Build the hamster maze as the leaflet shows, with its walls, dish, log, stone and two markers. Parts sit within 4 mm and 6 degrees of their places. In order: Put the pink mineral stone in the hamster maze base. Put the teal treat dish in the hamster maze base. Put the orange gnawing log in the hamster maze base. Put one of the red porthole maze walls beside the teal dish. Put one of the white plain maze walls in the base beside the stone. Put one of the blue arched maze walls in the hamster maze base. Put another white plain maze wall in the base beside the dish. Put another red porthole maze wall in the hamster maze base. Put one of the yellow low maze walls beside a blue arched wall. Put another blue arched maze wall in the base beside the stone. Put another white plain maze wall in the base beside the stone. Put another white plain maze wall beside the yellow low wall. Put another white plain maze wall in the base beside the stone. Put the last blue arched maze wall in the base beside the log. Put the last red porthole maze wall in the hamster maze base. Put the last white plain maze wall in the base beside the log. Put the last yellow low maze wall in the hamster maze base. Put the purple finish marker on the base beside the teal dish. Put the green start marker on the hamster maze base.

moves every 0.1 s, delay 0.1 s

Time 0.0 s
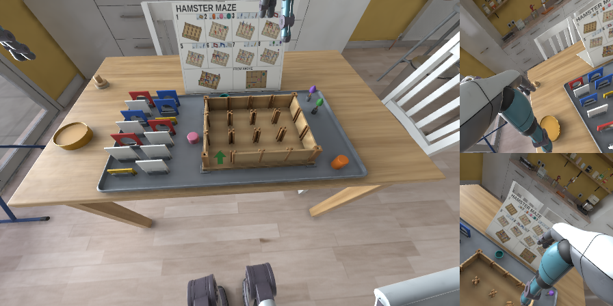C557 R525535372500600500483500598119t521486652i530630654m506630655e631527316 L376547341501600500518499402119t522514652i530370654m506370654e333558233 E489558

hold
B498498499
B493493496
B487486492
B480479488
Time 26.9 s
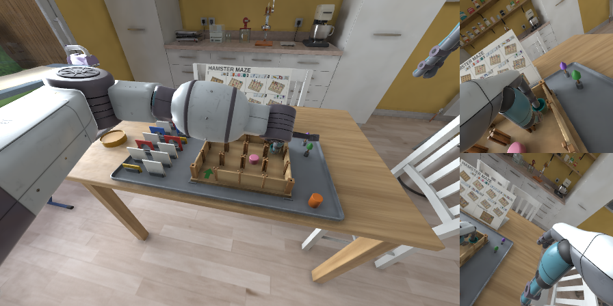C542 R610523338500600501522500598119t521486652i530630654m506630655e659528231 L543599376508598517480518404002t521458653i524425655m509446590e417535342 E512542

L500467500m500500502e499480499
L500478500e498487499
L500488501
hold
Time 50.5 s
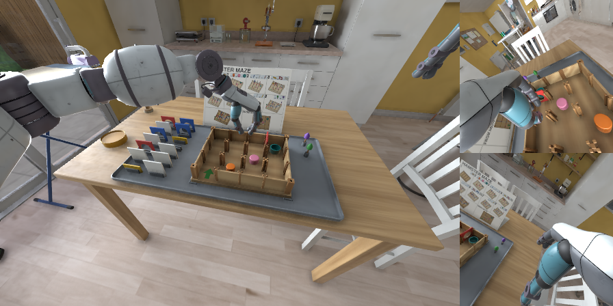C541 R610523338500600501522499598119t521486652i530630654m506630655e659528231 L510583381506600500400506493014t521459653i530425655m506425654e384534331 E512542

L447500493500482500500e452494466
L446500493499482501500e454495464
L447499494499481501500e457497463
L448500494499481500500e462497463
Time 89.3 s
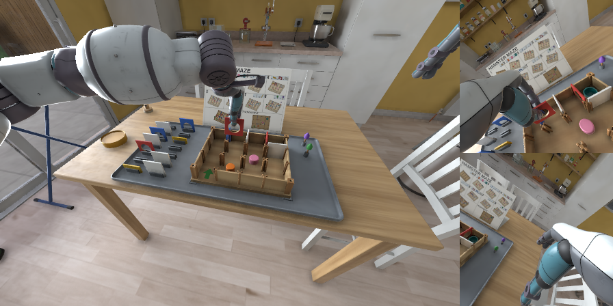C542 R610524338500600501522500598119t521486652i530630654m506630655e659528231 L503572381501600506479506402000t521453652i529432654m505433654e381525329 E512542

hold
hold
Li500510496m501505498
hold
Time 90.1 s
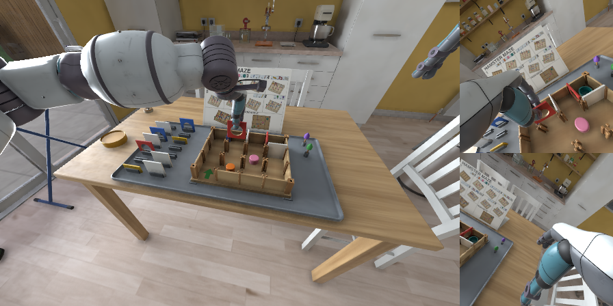C542 R610524338500600501522499598119t521486652i530630654m506630655e659528231 L504574380502600504477505403000t521453652i529432654m506432654e382527330 E512542

L500511501
L500512500
L500511499
L500509500
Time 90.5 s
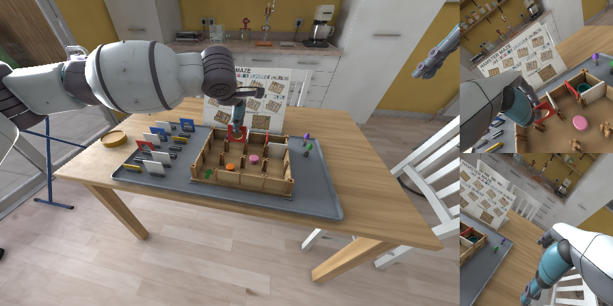C542 R610524338500600501522499598119t521486652i530630654m506630655e659528231 L504579380503600504476504403000t521453652i529432654m506432654e382529330 E512542

L500505500
L500502500
hold
hold
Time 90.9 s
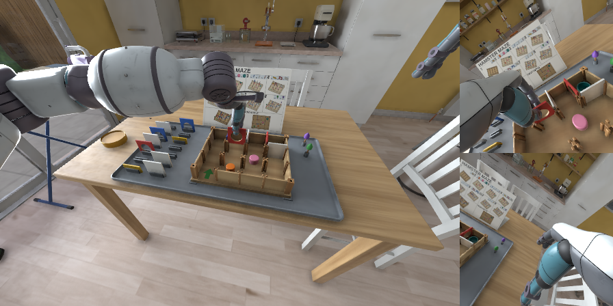C542 R610524338500600501522499598119t521486652i530630654m506630655e659528231 L504581380503600504476504403000t521453652i529432654m506432654e382531330 E512542

L500506500e500499500
L500514500
L500519500
L500521500
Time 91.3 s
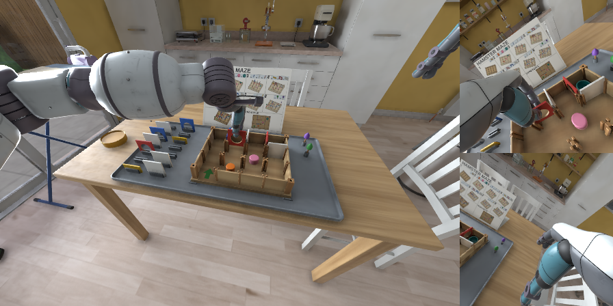C541 R610523338500600501522499598119t521486652i530630654m506630655e659528231 L504584380503600504476505403000t521453652i529432654m506432654e381531330 E512542

L500519500
L500515500t500490497i500508497m500504498
L500510500t500497499i500503499m500501499
L500506500t500501500i500499500m500499500
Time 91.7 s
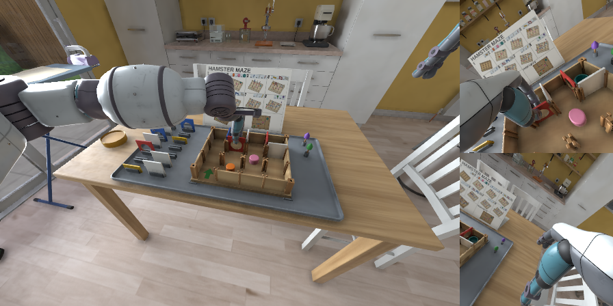C542 R610523338500600501522499598119t521486652i530630654m506630655e659528231 L504592380503600504476504403000t521453652i529432654m506432654e382535330 E512542

hold
Li500499500m500499500
Lt500501500i500499500m500499500
Lt500503500i500497500m500497500
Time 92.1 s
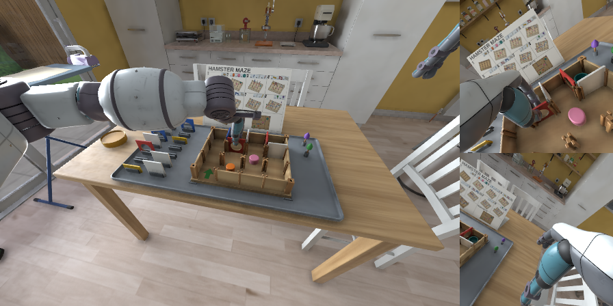C542 R610523338500600501522499598119t521486652i530630654m506630655e659528231 L504593380503600504476504403004t521455653i529431654m506431654e381536330 E512542

Li500497500m500497500
Lm500497500
L500499500i500498500m500496500
L500493500t500501500i500498500e500492500
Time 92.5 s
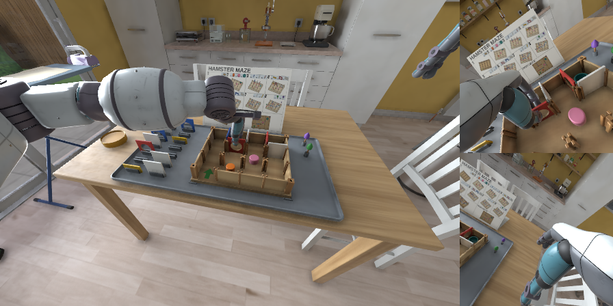C542 R610523338500600501522499598119t521486652i530630654m506630655e659528231 L504593380503600504476504403010t521457653i529428654m506428654e381536330 E512542

L499485500
L495480502t500502501i500498501
L488482504
L475485508
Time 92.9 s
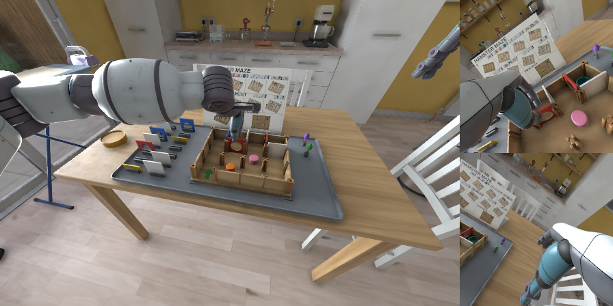C541 R610524338500600501522499598119t521486652i530630654m506630655e659528231 L503587381503600504476505403014t521459653i529425654m506425654e381533329 E512542

L464490512500499501500e473493483
L455494514
L452497515
L450499516
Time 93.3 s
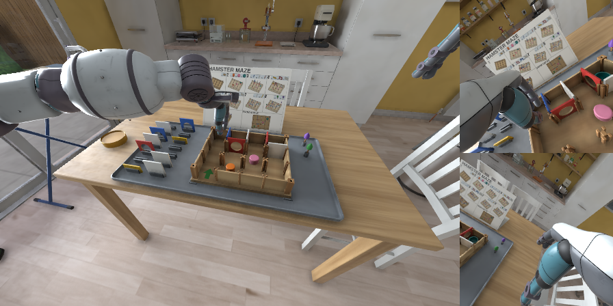C542 R610524338500600501522499598119t521486652i530630654m506630655e659528231 L487583386502600504477504403014t521460654i529425655m506425654e370531323 E512542

L450500517e470499474
L451500517499499500500e473498475
L451500516e476499476
L450502516500499501500
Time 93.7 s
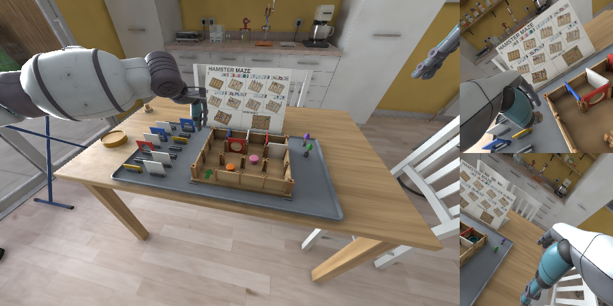C542 R610524338500600501522499598119t521486652i530630654m506630655e659528231 L466583393502600503478503403014t521460654i529425655m506425654e357532312 E512542

L451503515
L456507515
L462511512
L475513509
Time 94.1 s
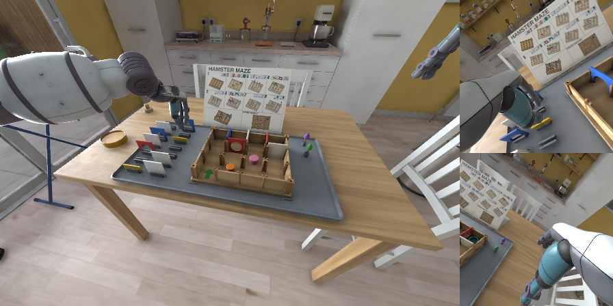C541 R610524338500600501522499598119t521486652i530630654m506630655e659528231 L446585400501600503478503402014t521460654i529425655m506425654e348533302 E512542

L487513505e496501495
L495509502
L499503500
hold
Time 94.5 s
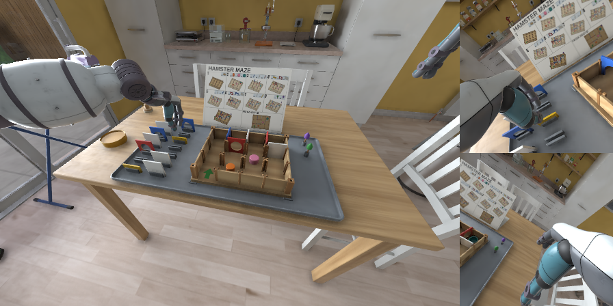C542 R610523338500600501522499598119t521486652i530630654m506630655e659528231 L440589402501600503478503402014t521460654i529425655m506425654e345534299 E512542

hold
L500509500
L500518500
L500524500
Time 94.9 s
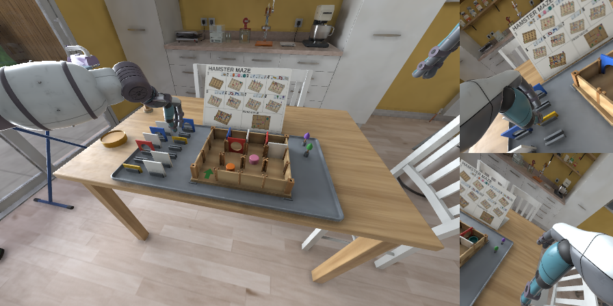C541 R610523338500600501522499598119t521486652i530630654m506630655e659528231 L440592402501600503478503402014t521460654i529425655m506425654e345534299 E512542

L500524501
L500523500
L500521500t501497500i501502500m500501500
L500516500t501495500i501505500m500504500e501502501
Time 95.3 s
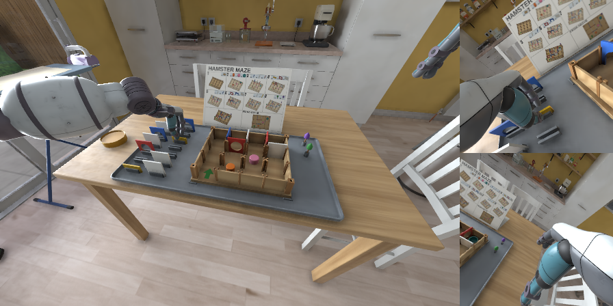C542 R610523338500600501522499598119t521486652i530630654m506630655e659528231 L440602402501600503478503402014t521460654i529425655m506425654e345538299 E512542

L500512500
Lt500497499i500502499m499500500
L500502499t500492497i499505498m500501499
Lt500493498
